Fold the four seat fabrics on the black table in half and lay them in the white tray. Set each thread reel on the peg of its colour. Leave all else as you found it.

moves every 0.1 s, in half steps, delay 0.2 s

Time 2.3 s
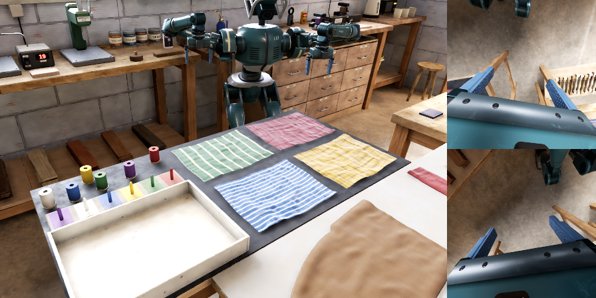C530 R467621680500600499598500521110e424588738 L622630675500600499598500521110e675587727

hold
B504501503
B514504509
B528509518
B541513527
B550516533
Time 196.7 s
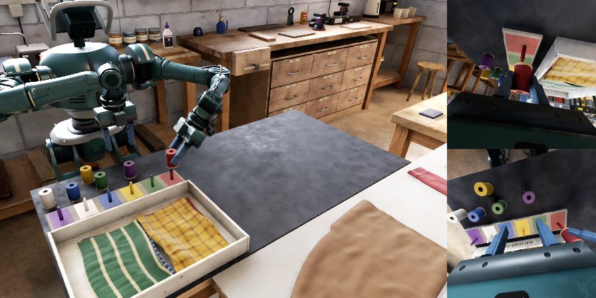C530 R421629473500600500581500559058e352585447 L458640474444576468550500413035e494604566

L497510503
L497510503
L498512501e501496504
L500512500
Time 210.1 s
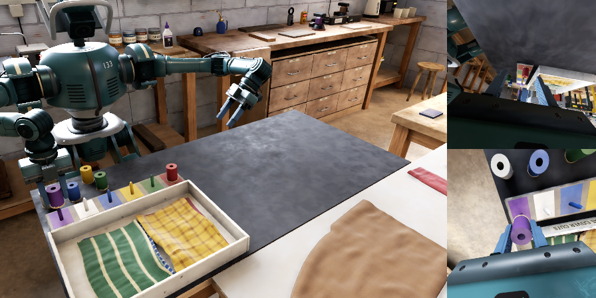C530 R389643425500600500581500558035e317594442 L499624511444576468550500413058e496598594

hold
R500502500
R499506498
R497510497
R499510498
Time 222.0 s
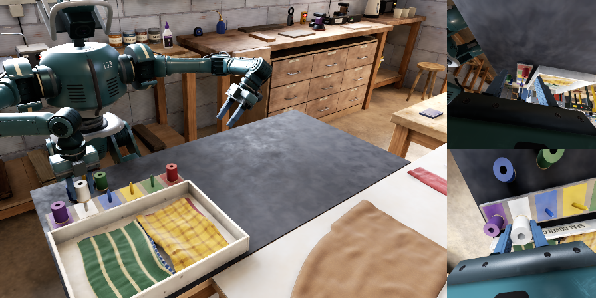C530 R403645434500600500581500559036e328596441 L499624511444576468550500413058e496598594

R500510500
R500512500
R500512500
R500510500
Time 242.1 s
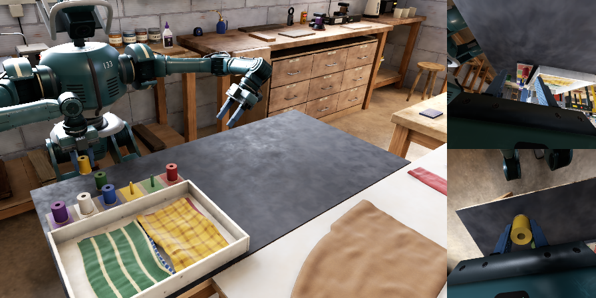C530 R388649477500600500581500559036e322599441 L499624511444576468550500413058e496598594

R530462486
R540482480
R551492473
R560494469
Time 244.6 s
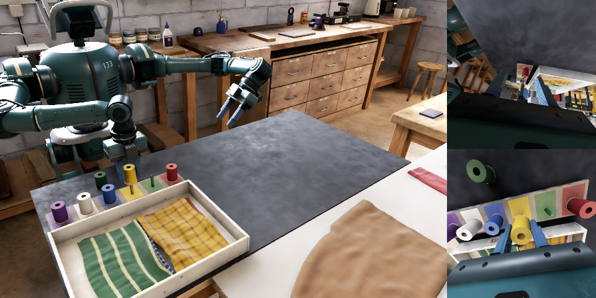C530 R431644454500600500581500559036e357595447 L499624511444576468550500413058e496598594

R500512500
R500512500
R500510500
R500510500
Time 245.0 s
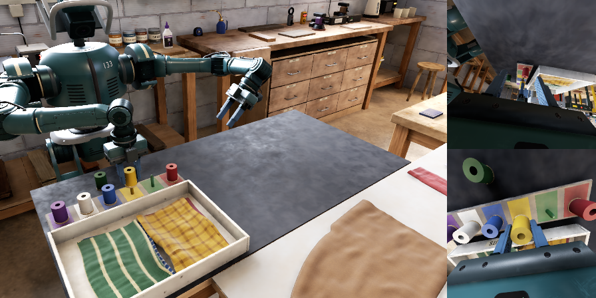C530 R431647454500600501581500559036e356596447 L499624511444576468550500413058e496598594

R500512500
R500512500
R500510500
R500510500
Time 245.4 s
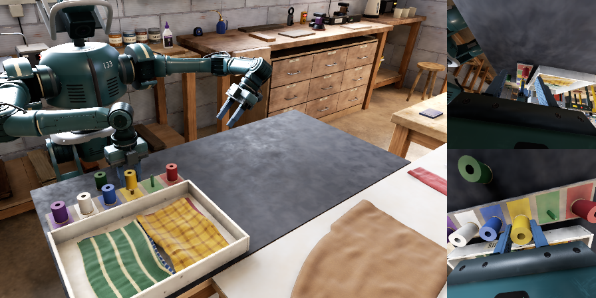C530 R431649454500600500581500559036e356598447 L499624511444576468550500413058e496598594

R500512500
R500512500
R500510500
R500510500
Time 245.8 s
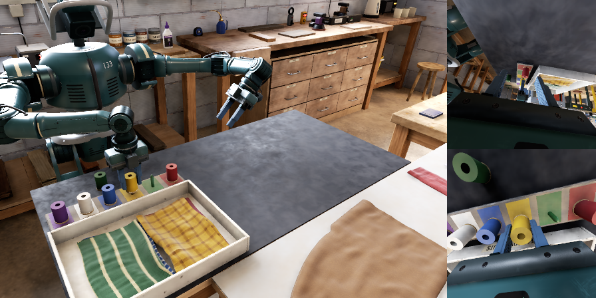C530 R431652454500600500581500559036e356599447 L499624511444576468550500413058e496598594

R500512500
R500512500
R500510500
R500510500
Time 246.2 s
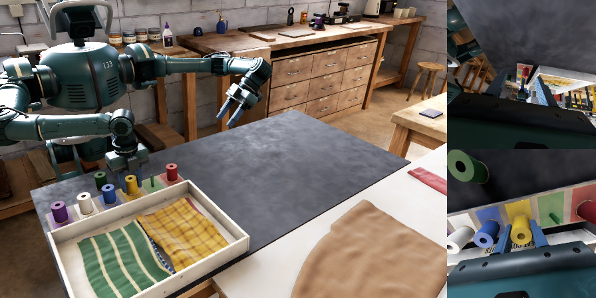C530 R431654454500600500581500559036e356600447 L499624511444576468550500413058e496598594

R500510500
R500508500
R500500500
hold
hold
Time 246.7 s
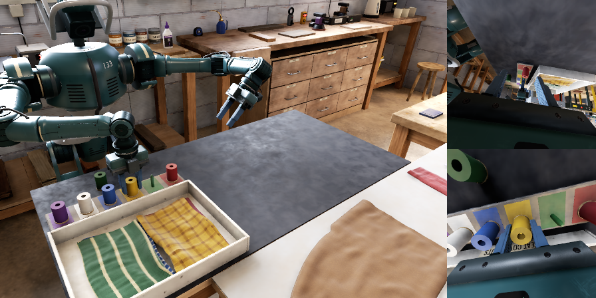C530 R431656454500600500581500559036e356601447 L499624512444576468550499413058e496598594

hold
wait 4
R500500500500500500512
hold
hold
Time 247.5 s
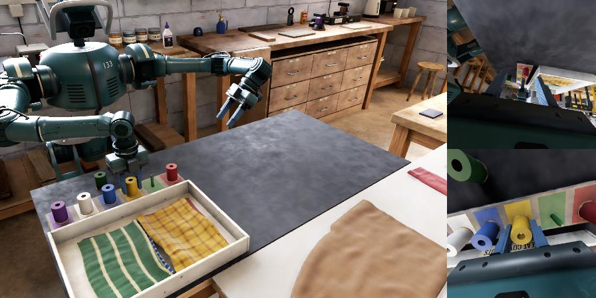C530 R431656454500600500581500559036e356601447 L499624511444576468550500413058e496598594

hold
hold
R500488500
R500474500
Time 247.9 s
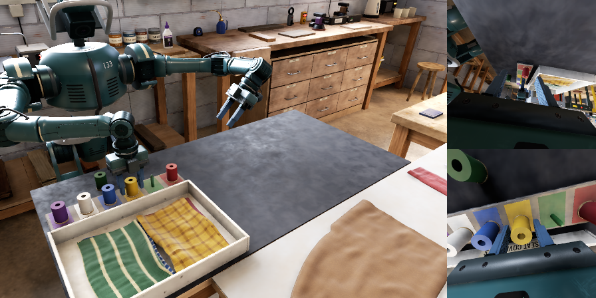C530 R431656454500600500581500559048e356601447 L499624511444576468550500413058e496598594

R500460500
R500450500500500500508
R500444500
R500446500
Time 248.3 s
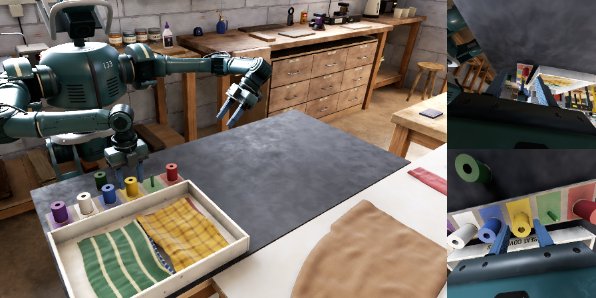C530 R431649454500600500581500559049e356598447 L499624511444576468550500413058e496598594

R500466500
R500488500
hold
hold
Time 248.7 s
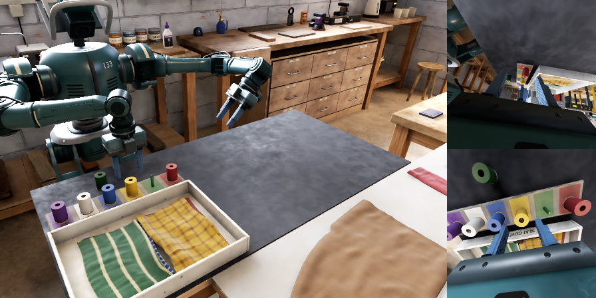C530 R431640454500600500581500559056e357593447 L499624511444576468550500413058e496598594

R489504506
R476508512
R457508520
R442506527
R432502534
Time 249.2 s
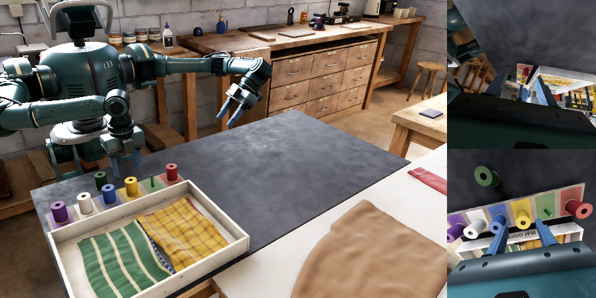C530 R428641455500600500581500559056e354594446 L499624511444576468550500413058e496598594

R429502536498500501500
R430504535
R438508531
R452514524
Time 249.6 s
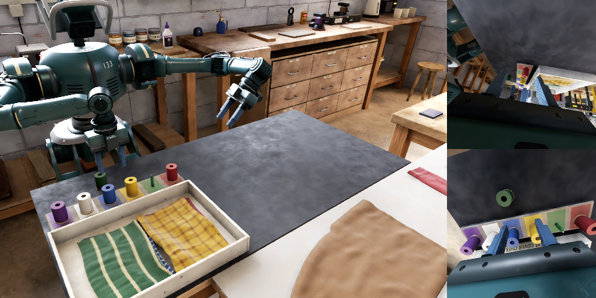C530 R414642462500600499581500559056e342595443 L499624511444576468550500413058e496598594

R469522516
R484534508
R494544502
R500548500
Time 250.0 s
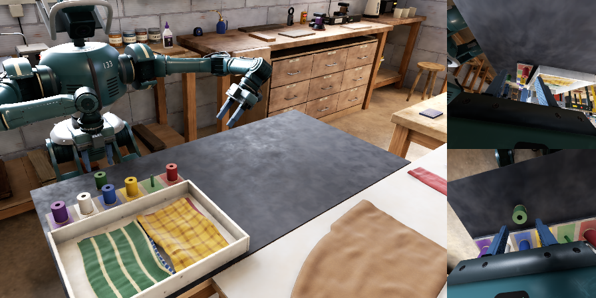C530 R403645468500600499581500559056e334596441 L499624511444576468550500413058e496598594

R502544499
R501540502
R501534502
R500526500
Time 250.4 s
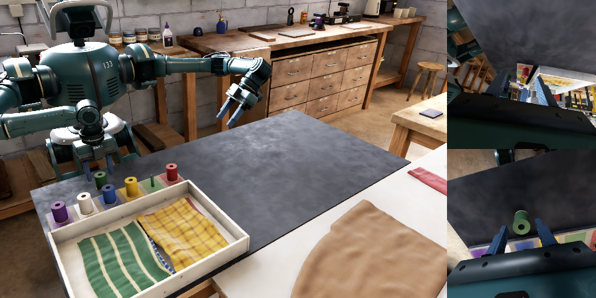C530 R403655468500600500581501559056e333601441 L499624511444576468550500413058e496598594

R500518500
hold
R500502500
hold
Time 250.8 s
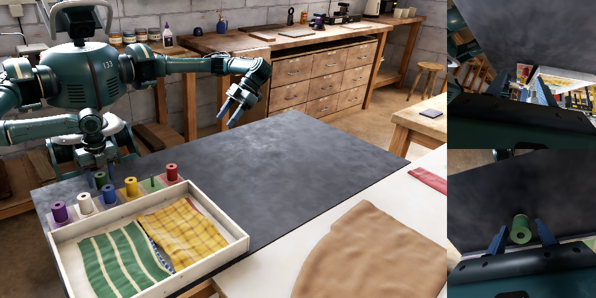C530 R403661468500600499581500559056e333604442 L499624511444576468550500413058e496598594

hold
R500500500502500499493
hold
R500500500500500500493
R500500500500500500493
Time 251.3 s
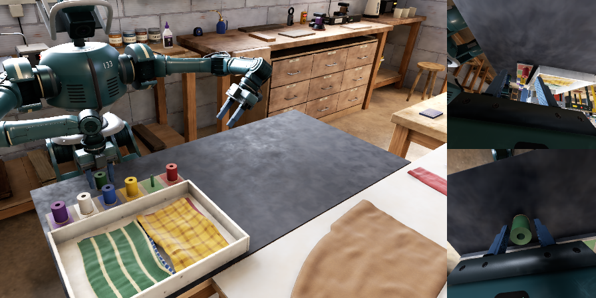C530 R403661468500600500581500559049e333605442 L499624511444576468550500413058e496598594

R500500500500500500493
R500500500500500500493
R500500500500500500493
hold
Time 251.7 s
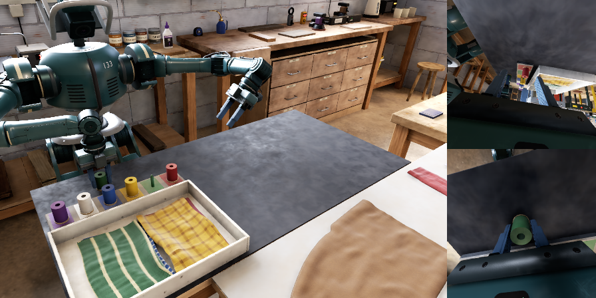C530 R403661468500600500581500559036e333605442 L499624511444576468550500413058e496598594

hold
R500500500500500500493
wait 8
R500492500
R500482500500502500500
R500468500
R500456500
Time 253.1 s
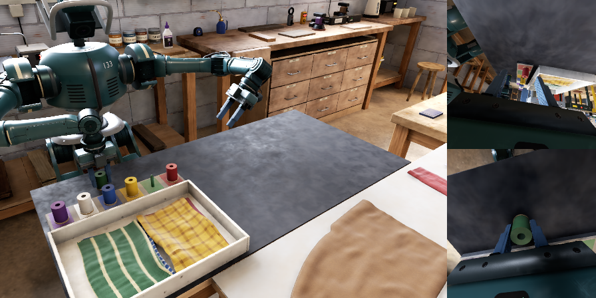C530 R403660468500600500581500559036e333604442 L499624511444576468550500413058e496598594

R500446500
R502442499e504464499 Le501500502
R509438498
R519442497498500501500
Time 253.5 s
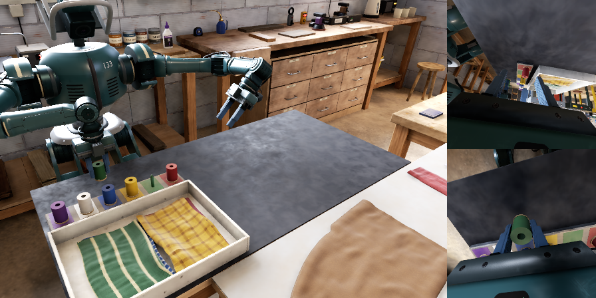C530 R403649468500600500581500558036e333600441 L499624511444576468550500413058e496598594

R536462496
R550480495
R563490494
R570496494
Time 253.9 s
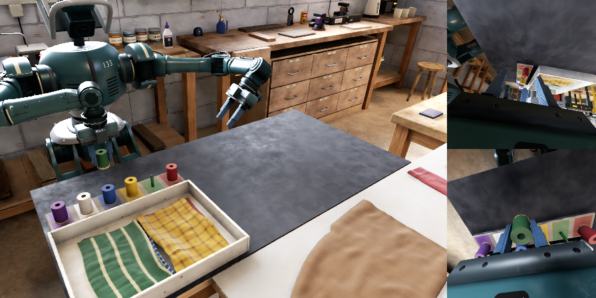C530 R409639467500600500581500558036e338594442 L499624511444576468550500413058e496598594

R576500491
R580500490
R579500492
R575504493
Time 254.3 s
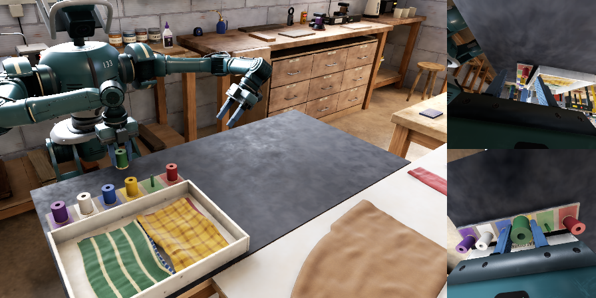C530 R424638466499600500581501558036e351593445 L499624511444576468550500413058e496598594

R565506493
R555508494
R540512495
R526514497
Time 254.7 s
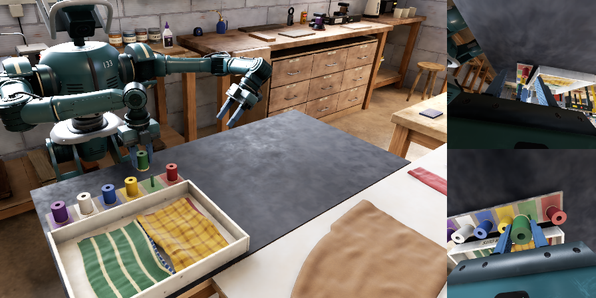C530 R440639464499600500581501558036e365592452 L499624511444576468550500413058e496598594

R512514498
R503514500
hold
hold
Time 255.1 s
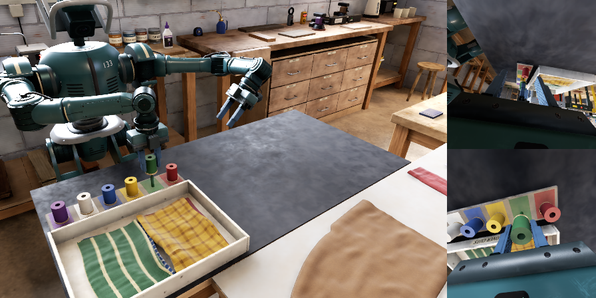C530 R445642464500600499581500558036e371593455 L499624511444576468550500413058e496598594

hold
R500502500
R500508500
R500512500
R500512500
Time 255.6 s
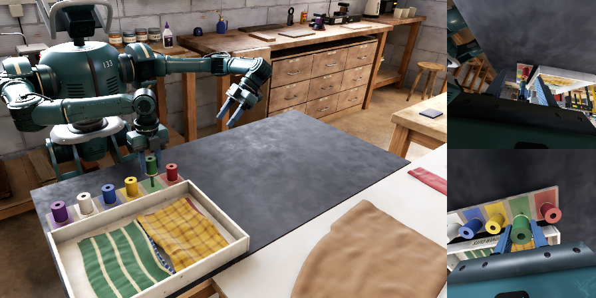C530 R445643464500600499581500558036e371594455 L499624511444576468550500413058e496598594

R500510500
R500510500
R500512500
R500512500
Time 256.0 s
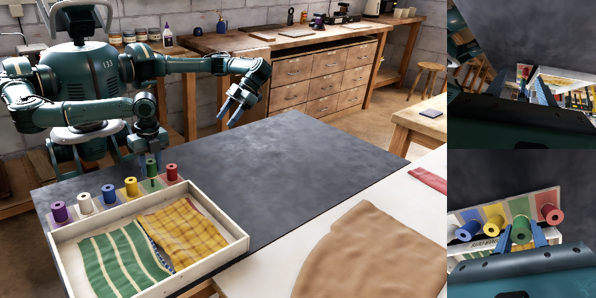C530 R445645464500600499581501558036e371595455 L499624511444576468550500413058e496598594

R500510500
R500510500
R500512500
R500512500
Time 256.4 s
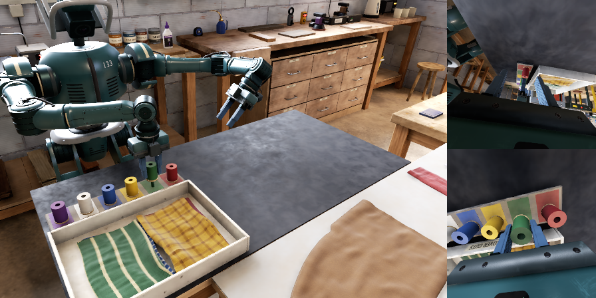C530 R445648464500600499581501558036e371596455 L499624511444576468550500413058e496598594

R500510500
R500510500
R500512500
R500512500
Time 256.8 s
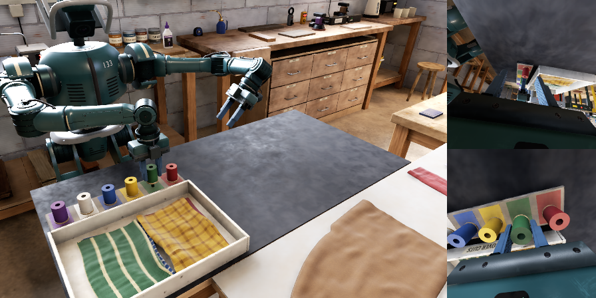C530 R445650464500600499581500558036e371598455 L499624511444576468550500413058e496598594

R500510500
R500510500
R500512500
R500512500
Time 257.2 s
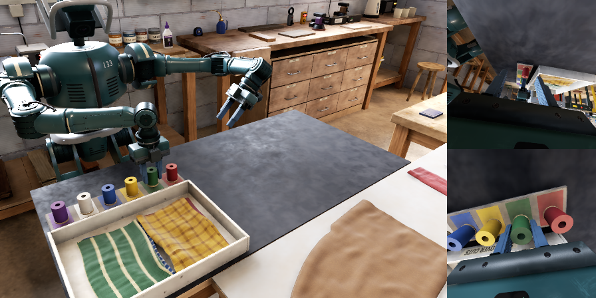C530 R445653464500600499581501558036e371599455 L499624511444576468550500413058e496598594

R500510500
R500510500
R500510500
R500508500
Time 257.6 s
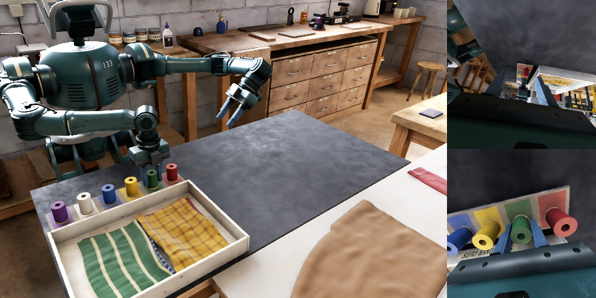C530 R445656464500600499581501558036e370600455 L499624511444576468550500413058e496598594

R500500500
hold
hold
hold
hold
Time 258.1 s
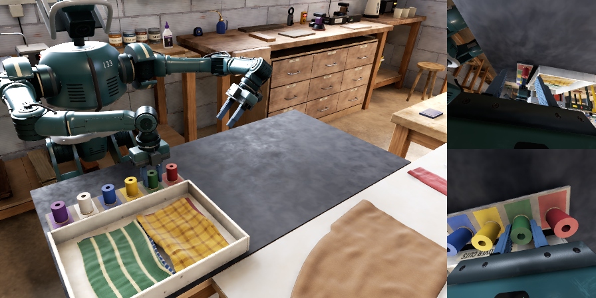C530 R445656464500600499581501558036e370601455 L499624511444576468550500413058e496598594

hold
hold
hold
R500500500500500500512
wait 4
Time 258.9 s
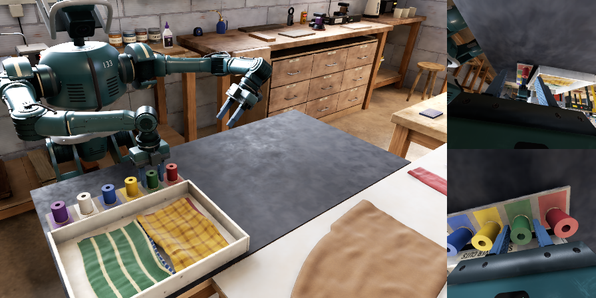C530 R445656464500600499581501558048e370601455 L499624511444576468550500413058e496598594

R500490500
R500476500
R500460500
R500450500
R500444500
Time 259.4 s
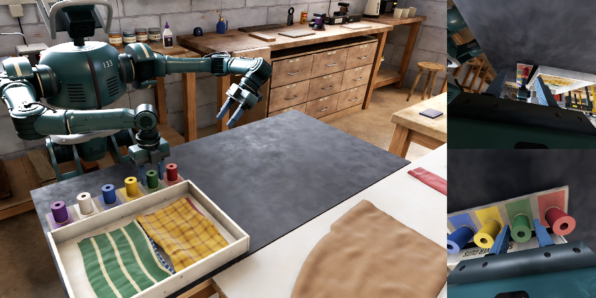C530 R445653464500600499581501558048e370599455 L499624511444576468550500413058e496598594

R498440501500500500512 L500500500500500500506
R488442502499500498500 L499496506
R476448502496498495523 L497492515500500500508
R470452504496498495500 L497490518
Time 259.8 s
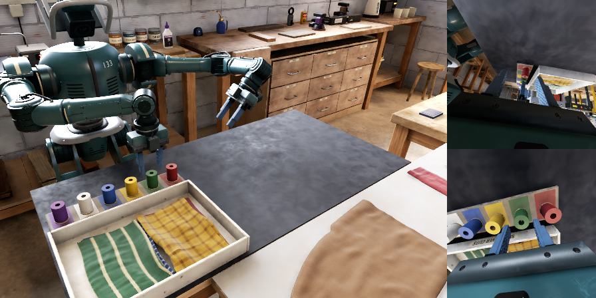C530 R444641464500600499581500558049e371593455 L499624511444576468550500413064e496598594

R467452504495500497512 L498490520500500500508
R461458504493500495500 L498490525
R451466504492500494508 L493486532500500500507
R445472506493500495500 L491484536
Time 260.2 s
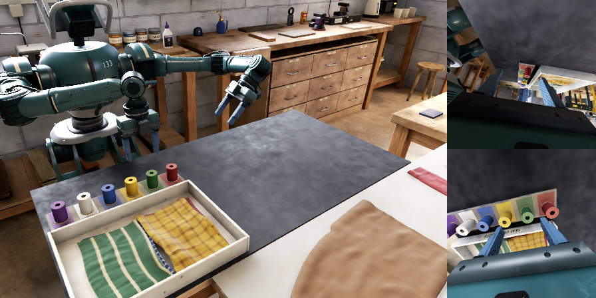C530 R438630464503600496581500559079e364588452 L499622515444576467550500413080e496598598

R445472506492500496508 L491486536500500500508
R447472505492500496500 L493486535
R446470504493500495508 L491486536500500500508
R446470504492500494500 L492486538
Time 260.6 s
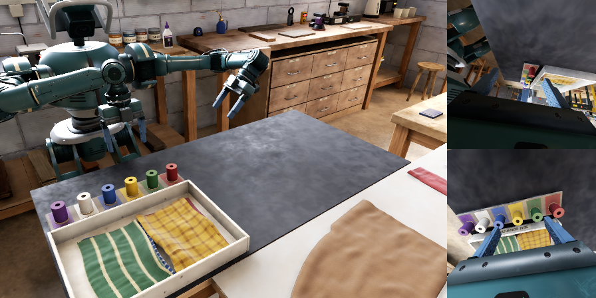C530 R427623466508599490581500559095e354584447 L497619522444576467550499413094e494597605

R447470505492500494508 L494486536501502502508
R447472505492500496500e448468497 L493484535
R447472505492500496500e443460500 L493484535500500500500
R463480505 L495490525
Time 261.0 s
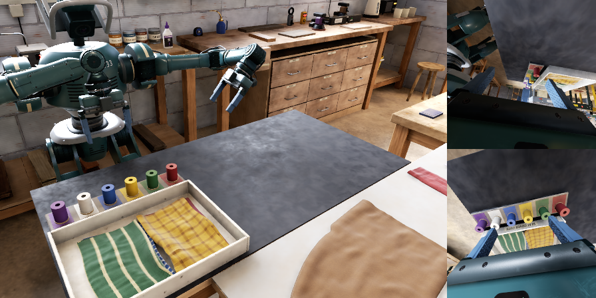C530 R415616467513598484581499559110e343581445 L495616531444576468550500413110e492597611

R486494502
hold
R502500499500500500500
hold
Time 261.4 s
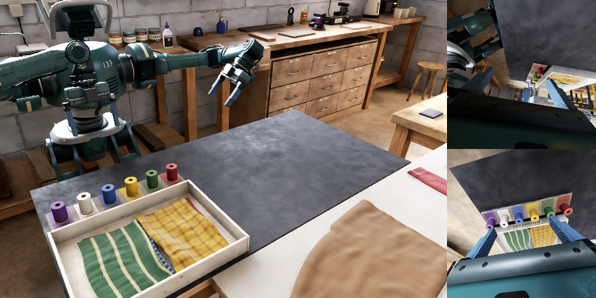C530 R407612468515597480581500559110e335576445 L494614536444576467550499413110e491596615

R500500500
hold
hold
hold
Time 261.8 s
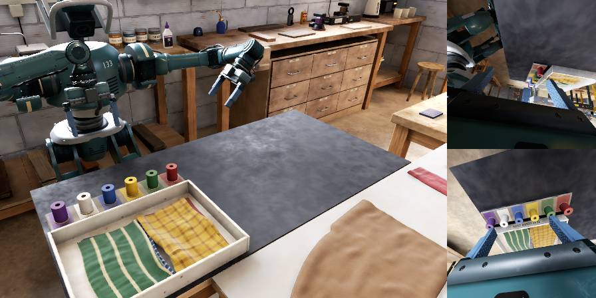C530 R408612468515597480581500559110e335576445 L494614535444576468550500413110e491596615

hold
hold
hold
hold
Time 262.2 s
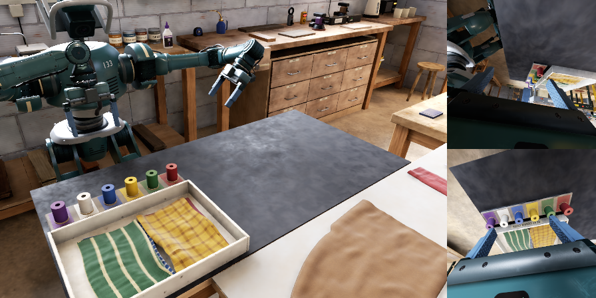C530 R408612468515597480581500559110e335576445 L494614535444576468550500413110e491596615

hold
hold
hold
hold
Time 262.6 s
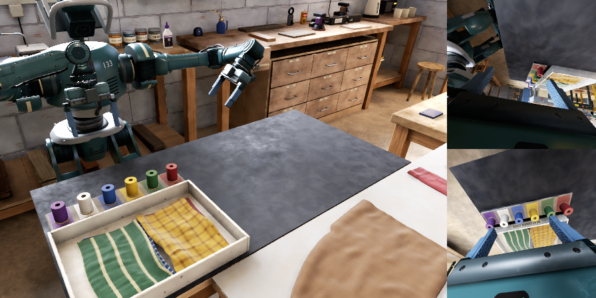C530 R408612468515597480581500559110e335576445 L494614535444576468550500413110e491596615

done
